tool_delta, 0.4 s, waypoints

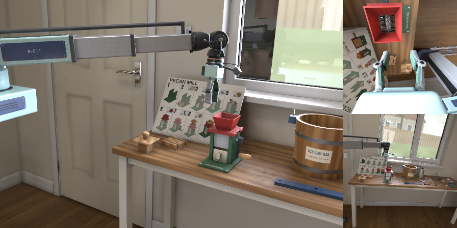R 166 285 1273, -4 100 -8, -50 -9 -86, 52. Base. Camera 540, 1 26 96, 100 -3 0

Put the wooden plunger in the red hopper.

R343534572506499498500 B500500500
